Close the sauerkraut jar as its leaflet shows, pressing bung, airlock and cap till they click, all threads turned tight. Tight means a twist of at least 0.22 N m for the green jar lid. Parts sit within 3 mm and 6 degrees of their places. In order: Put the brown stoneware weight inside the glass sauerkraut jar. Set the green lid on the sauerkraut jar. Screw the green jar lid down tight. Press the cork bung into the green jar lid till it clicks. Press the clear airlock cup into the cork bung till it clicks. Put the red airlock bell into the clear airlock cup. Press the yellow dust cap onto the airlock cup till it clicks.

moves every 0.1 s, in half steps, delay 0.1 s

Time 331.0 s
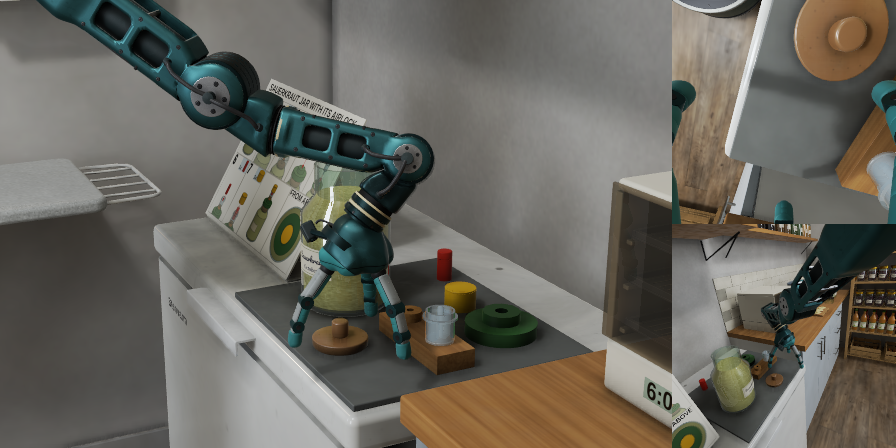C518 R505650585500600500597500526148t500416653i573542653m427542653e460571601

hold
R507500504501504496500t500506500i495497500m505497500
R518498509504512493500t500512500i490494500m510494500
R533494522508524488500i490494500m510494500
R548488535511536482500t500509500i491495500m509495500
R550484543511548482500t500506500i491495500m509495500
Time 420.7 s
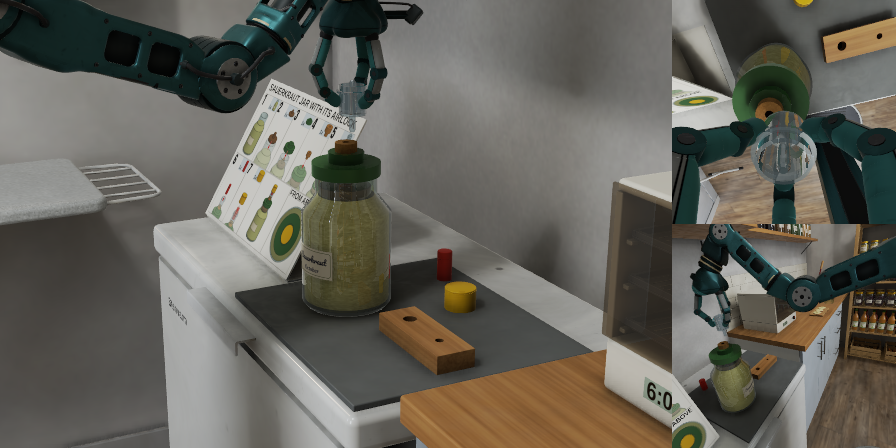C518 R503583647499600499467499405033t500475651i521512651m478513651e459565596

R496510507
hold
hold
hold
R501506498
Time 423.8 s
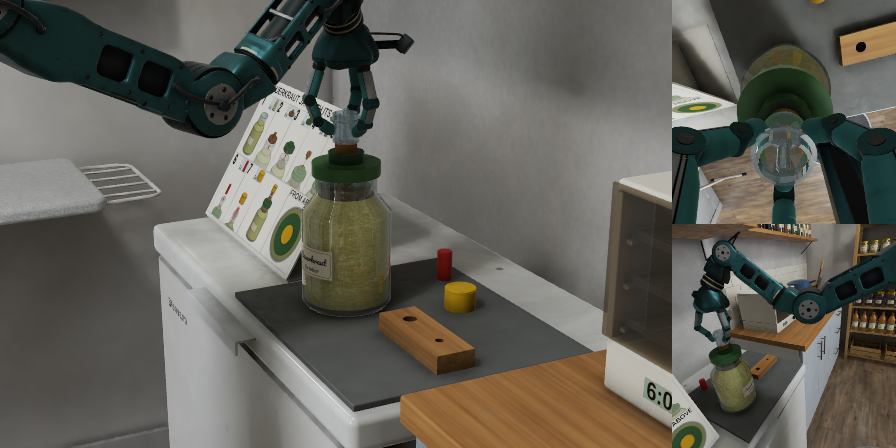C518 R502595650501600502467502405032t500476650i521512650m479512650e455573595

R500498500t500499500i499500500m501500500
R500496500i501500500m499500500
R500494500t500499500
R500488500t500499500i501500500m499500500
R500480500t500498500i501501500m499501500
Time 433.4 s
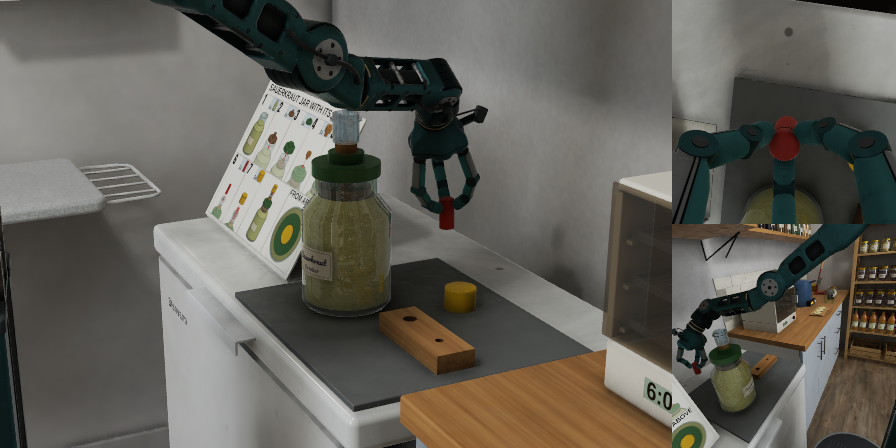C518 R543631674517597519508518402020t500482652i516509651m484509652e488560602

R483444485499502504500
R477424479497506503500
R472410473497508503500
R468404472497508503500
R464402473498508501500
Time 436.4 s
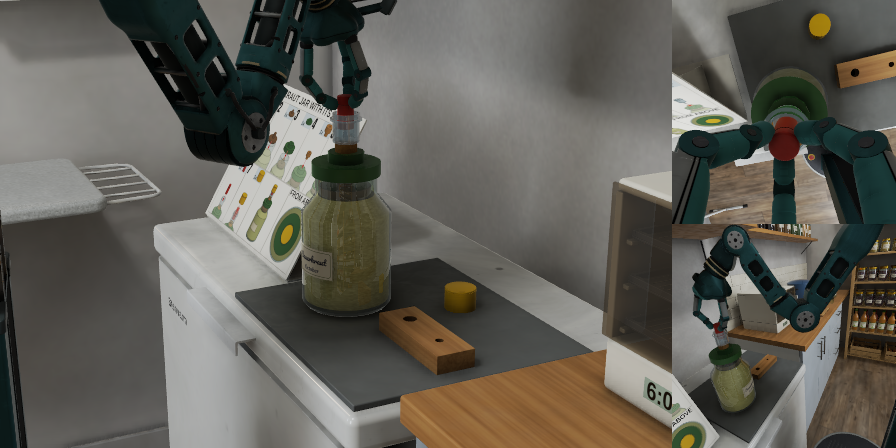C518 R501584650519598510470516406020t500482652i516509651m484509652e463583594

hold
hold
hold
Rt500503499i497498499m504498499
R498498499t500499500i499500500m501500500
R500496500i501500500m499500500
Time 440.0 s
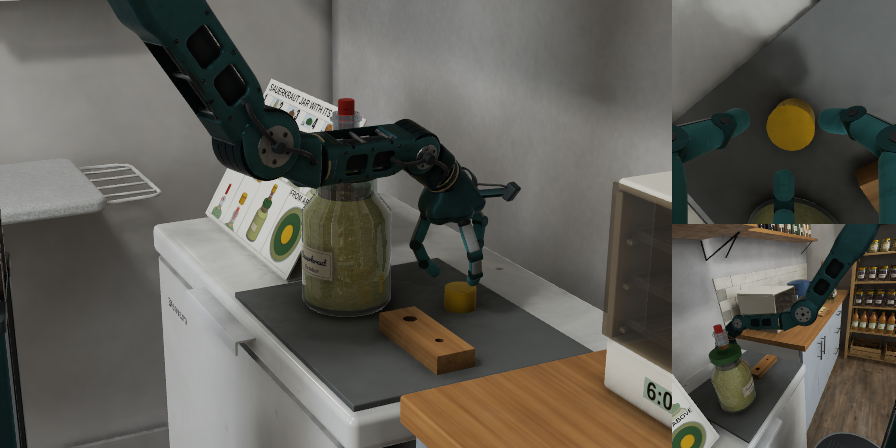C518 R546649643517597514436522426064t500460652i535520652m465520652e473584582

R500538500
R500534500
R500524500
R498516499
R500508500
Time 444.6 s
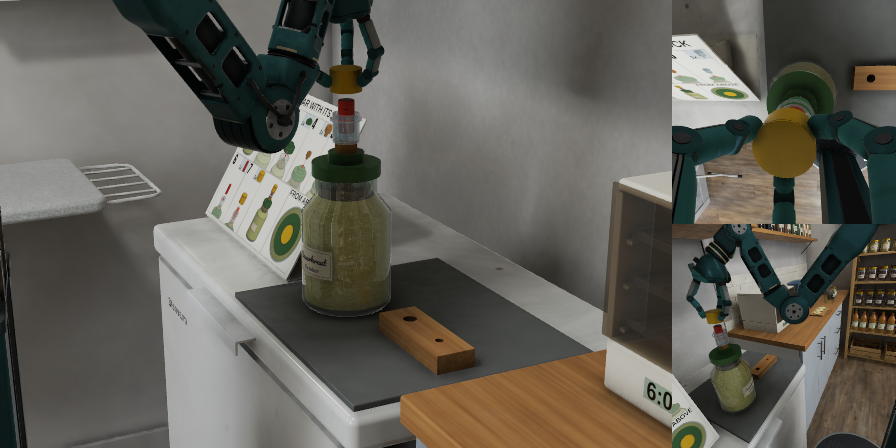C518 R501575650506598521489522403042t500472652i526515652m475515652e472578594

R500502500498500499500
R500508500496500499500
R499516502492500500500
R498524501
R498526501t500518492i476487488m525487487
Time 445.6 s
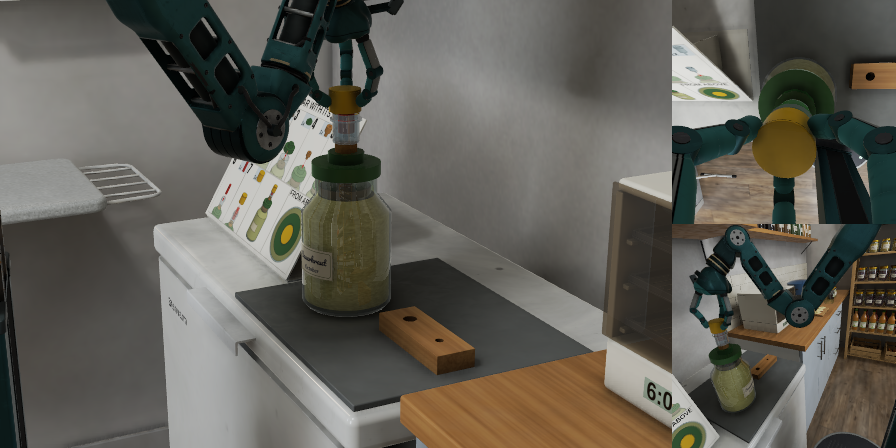C518 R501582650506598517489518402042t500472651i526515652m475515652e469581592

R500500500i474486487m527486486
Ri474487487m526486486
R502500499i474487488m526487487
Ri474487488m526487487
R502504499t500519492i475487488m526487487
R500510500i475487488m526487487
R500512500i475487488m525487487
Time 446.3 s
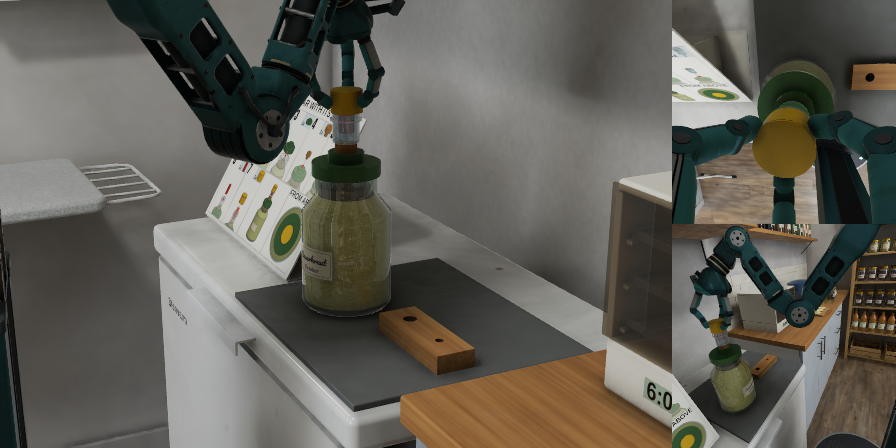C518 R502583650506598517489518402042t500472651i526515652m475515652e469581592

R498514499498500499500i475487488m525487487
Rt500520492i474487488m526487487
Rt500521491i473486486m526487486
R500512500t500522491i472485486m527486486
Ri472485485m527486486
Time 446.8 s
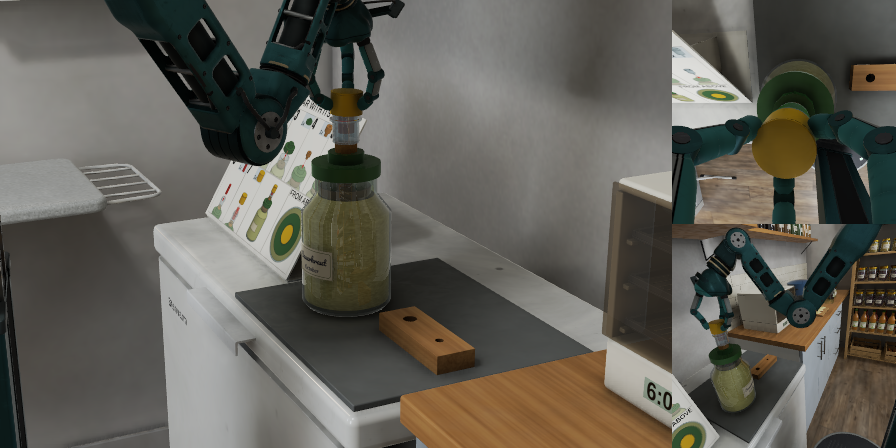C518 R502584650507598517488518402042t500472651i526515652m475514651e469582591

R498510499t500523490i470485484m529486485
R498500499i470485484m529486485
R500492500i470485484m528486485
R500492500i471485484m529485485
R500496500i471485485m529486485
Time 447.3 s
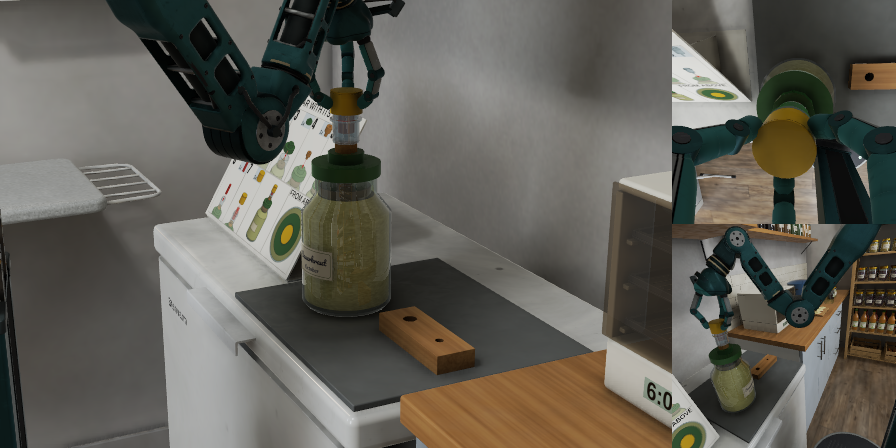C518 R502583650506598517488517402042t500472651i526515652m475515651e469581592

Rt500522490i471485485m528486485
Ri471485485m528486485
Ri472485485m528486485
R500500500i472485485m528486485
Ri471485485m528486485
R500504500i471485485m529486485
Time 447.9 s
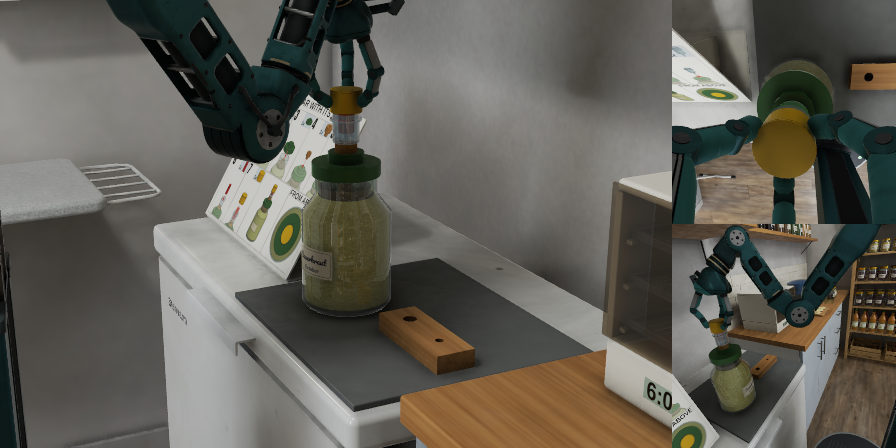C518 R502583650507598517489517402042t500472651i526515652m475515651e469581592

R500508500i471485485m529486485
R498508499i471485485m529486485
R499508498i471485485m528486485
Ri471485485m528486485
Ri471485485m528486485
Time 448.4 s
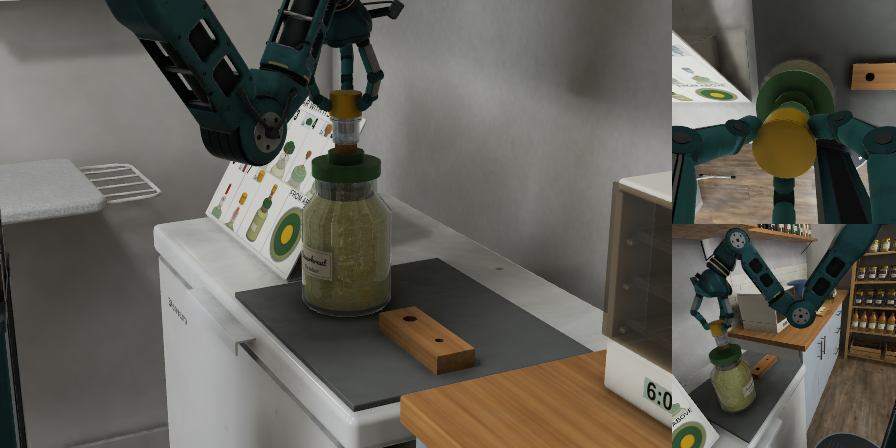C518 R501584650507598517489517402042t500472651i526515652m475515651e468582591

R500500500i471485485m528486485
Ri471485485m528486485
R500502500t500526487i467483480m533484481
R500508500t500533482i459478471m541479472
R500516500t500534480i458477469m542478470
R500524500i458477470m542478470
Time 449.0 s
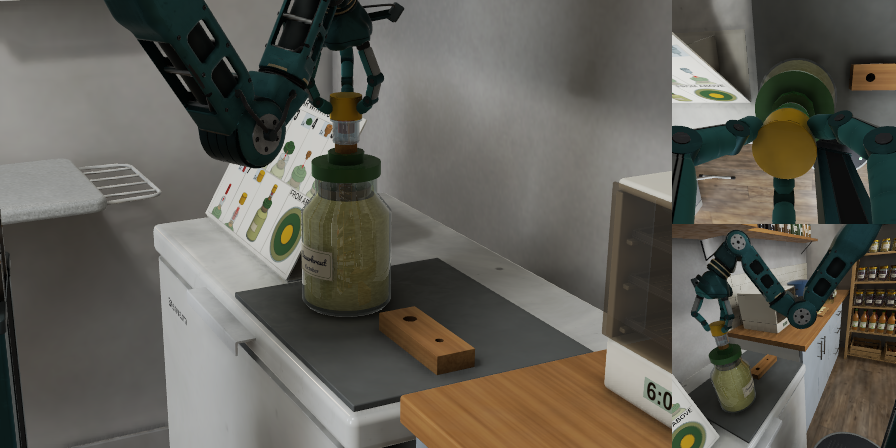C518 R501585650507598517489518402041t500472651i526515651m475514651e468582591

R500532500t500534481i458478470m542478470
R502540501
R502546501
R502546501
R502542501
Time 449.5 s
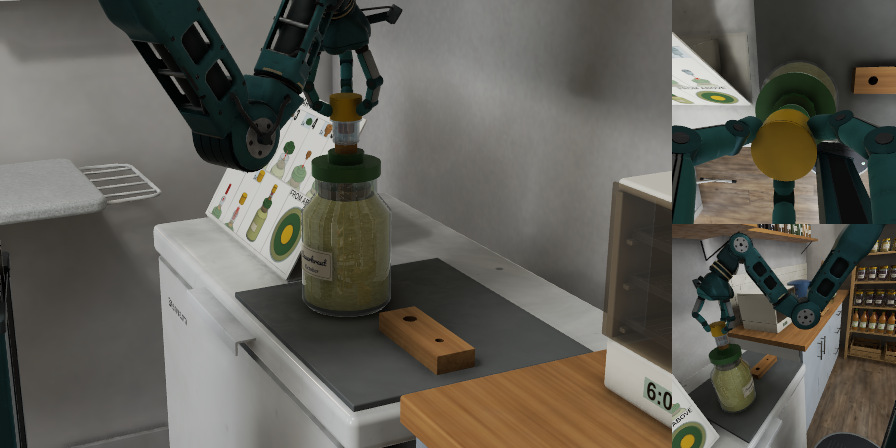C518 R501586650508598519489520403041t500472651i526515650m476514650e467583589

R502524501
R502508501
R502506501
hold
hold
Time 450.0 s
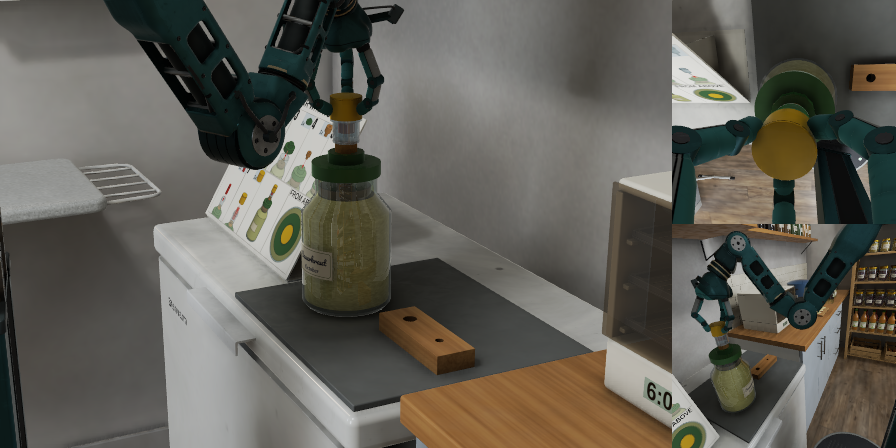C518 R501586650507598517489517402041t500472651i526515650m475514650e468583590

R500502500t500518492i477487489m523487489
R502498501t500501500i499500500m501500500
R502496501t500499500i501500500m499500500
R500494500t500499500
R500492500t500499500i501500500m500500499
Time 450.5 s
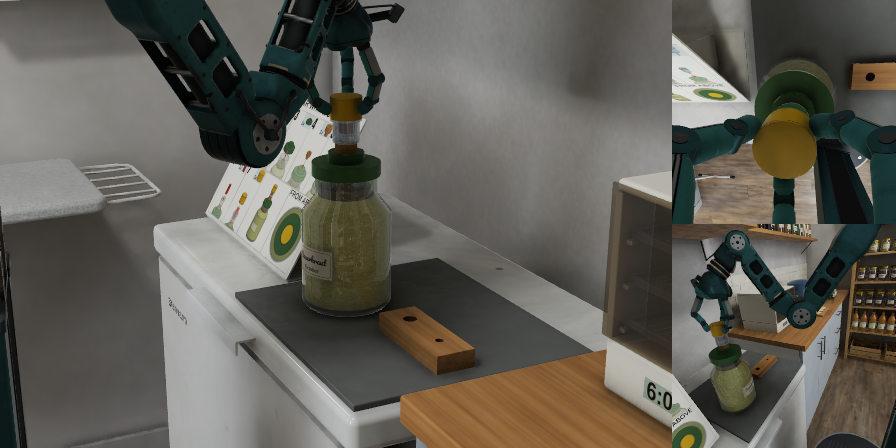C518 R501585650506598516489517402046t500470651i528516651m473516651e468582591

R501484498t500498500i501501500m499500500
R498470493t500490500i508504500m492505500
R495460488502498501500t500483500i512507500m486508501
R485460471504496499500t500486501i510506501m489507502
R474468453507498498500t500493501m494504501
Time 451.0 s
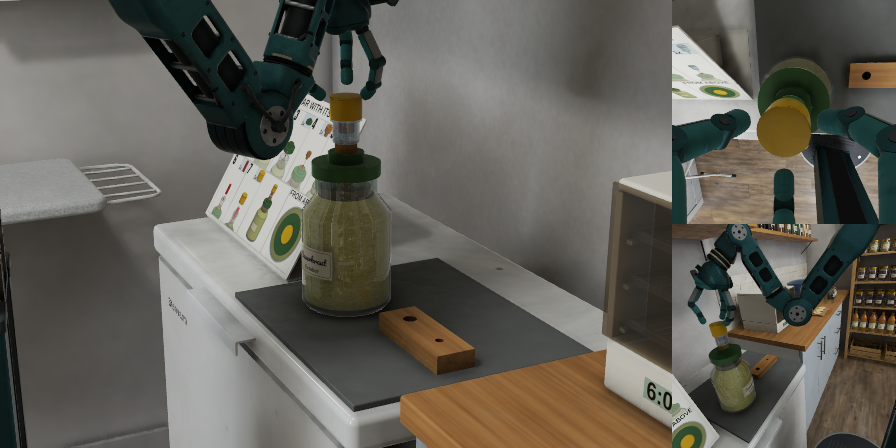C518 R501578648507598518489519402067t500457652i536521651m464521652e470580593

R462484442510500494500t500499501
R455498438510502493500
R462504452508502492500
R475502470505502495500
R489502487
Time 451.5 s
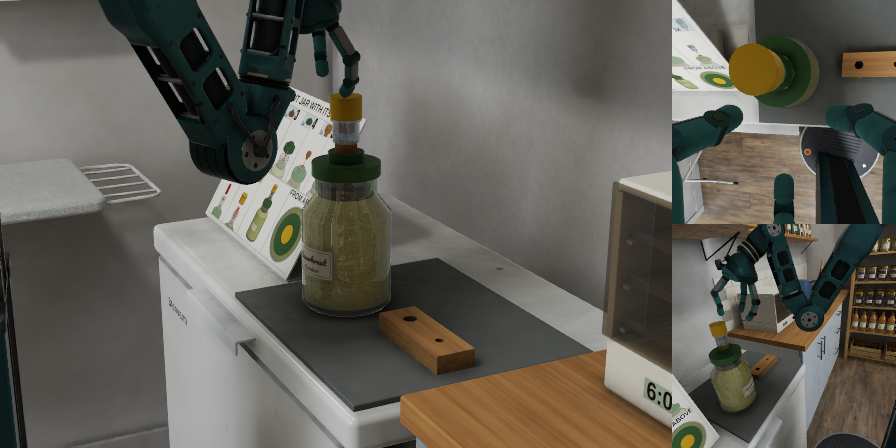C518 R491575634513595527490528404075t500454653i540523652m461523652e466586585

hold
hold
R500500500
hold
hold
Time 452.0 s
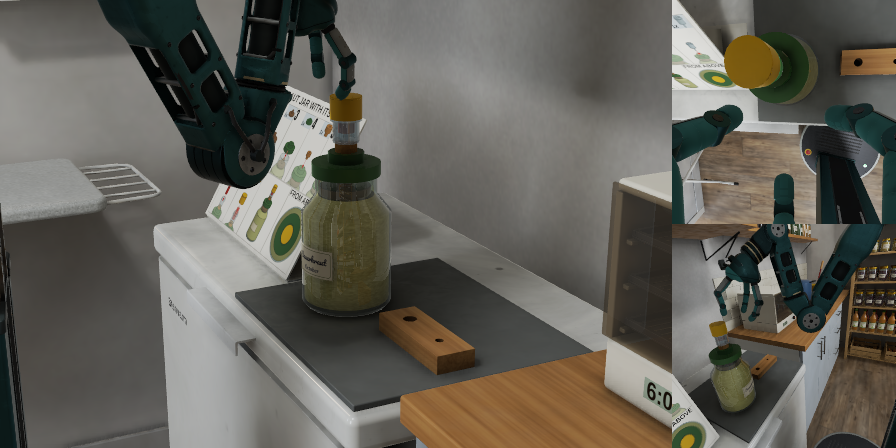C518 R490575633513595527490528405075t500454653i540523652m461523652e465587583

hold
hold
hold
hold
hold
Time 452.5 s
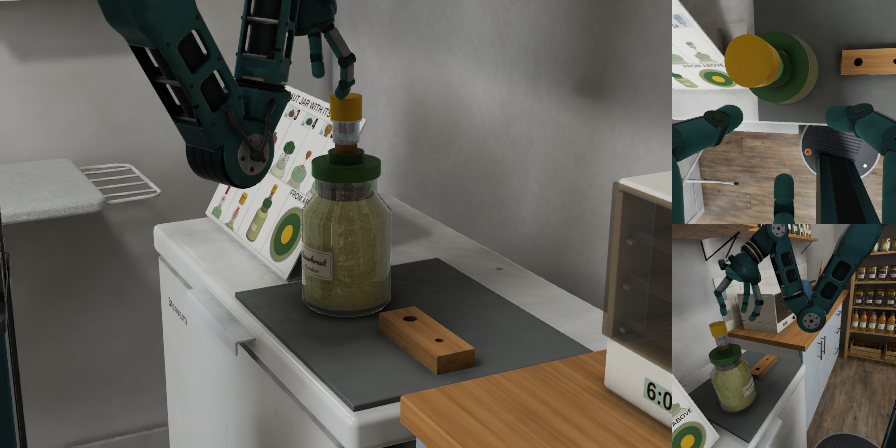C518 R490575633513595527490528405075t500454653i540523652m461523652e465587583

hold
hold
hold
hold
hold
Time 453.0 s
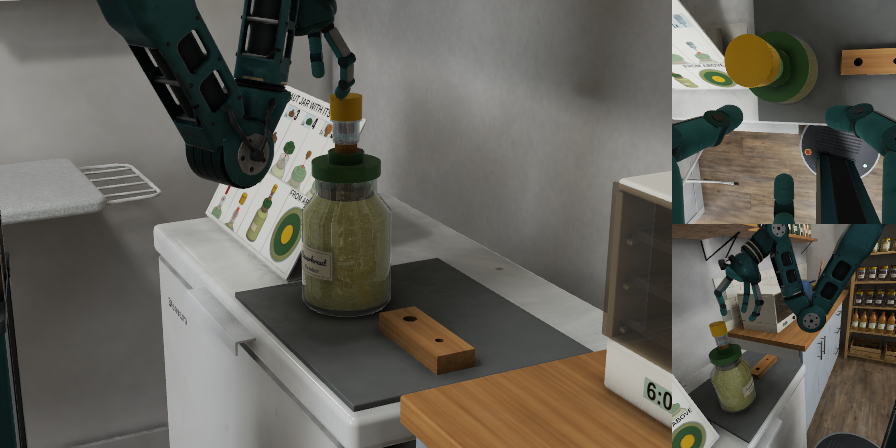C518 R490575633513595527490528405075t500454653i540523652m461523652e465587583

done
